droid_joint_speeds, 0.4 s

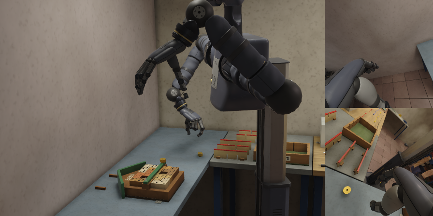R joints 15 95 -68 116 104 -64 -138, 156 -418 146, 1 0 -100, -84 55 0, 42, tips 15 18 125, 23 75 126, 6 75 125, -10 40 66, -21 39 59. L joints -48 79 95 112 93 -99 12, 354 495 568, 0 0 -100, -100 0 0, 96, tips 15 12 123, 21 -106 124, 4 -106 125, -13 -107 122, -28 -104 102. Torso joints 917. Base. Camera 410 1638 797, -5 -97 -24, -100 6 -4

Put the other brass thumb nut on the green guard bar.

[-0.20, -0.24, -0.19, -0.46, -0.22, 0.16, -0.53, 0.57, 0.000, 0.000, 0.000, 0.000, 0.000, 0.000, 0.000, 0.000, 0.000, 0.000, 0.000, 0.000, 0.000, 0.000, 0.000, 0.00, 0.00, 0.00, 0.00, 0.00, 0.00, 0.00, 0.00, 0.000, 0.000, 0.000, 0.000, 0.000, 0.000, 0.000, 0.000, 0.000, 0.000, 0.000, 0.000, 0.000, 0.000, 0.000, 0.000, 0.000, 0.000, 0.000]
